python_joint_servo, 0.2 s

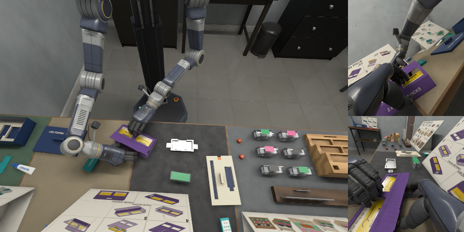R joints 32 43 -21 43 63 -89 -56, 536 -239 827, -31 39 -87, 71 70 5, 73, tips 15 3 125, 23 91 126, 6 91 125, -10 40 65, -21 40 59. L joints -6 12 -45 79 13 -15 0, 440 -191 840, 32 -48 -82, -56 60 -57, 37, tips 15 -21 124, 21 -73 125, 4 -73 125, -13 -80 122, -27 -75 109. Torso joints 615. Base. Camera 819 -100 1570, -47 14 -87, 27 96 1
right.servo_j([0.563, 0.758, -0.372, 0.750, 1.099, -1.559, -0.969])
right.gripper.move(0.073)
right.move_thumb(0.015, 0.003, 0.125)
right.move_index(0.023, 0.091, 0.126)
right.move_middle(0.006, 0.091, 0.125)
right.move_ring(-0.010, 0.040, 0.065)
right.move_little(-0.021, 0.040, 0.059)
left.servo_j([-0.106, 0.208, -0.789, 1.377, 0.220, -0.270, 0.002])
left.gripper.move(0.037)
left.move_thumb(0.015, -0.021, 0.124)
left.move_index(0.021, -0.073, 0.125)
left.move_middle(0.004, -0.073, 0.125)
left.move_ring(-0.013, -0.080, 0.122)
left.move_little(-0.027, -0.075, 0.109)
torso.move(0.615)
base.move(0.000, 0.000, 0.000)

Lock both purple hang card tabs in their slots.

right.servo_j([0.585, 0.756, -0.358, 0.847, 1.060, -1.499, -0.902])
right.gripper.move(0.075)
right.move_thumb(0.015, 0.001, 0.125)
right.move_index(0.024, 0.091, 0.126)
right.move_middle(0.006, 0.092, 0.125)
right.move_ring(-0.010, 0.040, 0.066)
right.move_little(-0.021, 0.039, 0.060)
left.servo_j([-0.089, 0.222, -0.811, 1.351, 0.276, -0.263, -0.007])
left.move_index(0.021, -0.074, 0.125)
left.move_middle(0.004, -0.072, 0.125)
left.move_ring(-0.013, -0.078, 0.122)
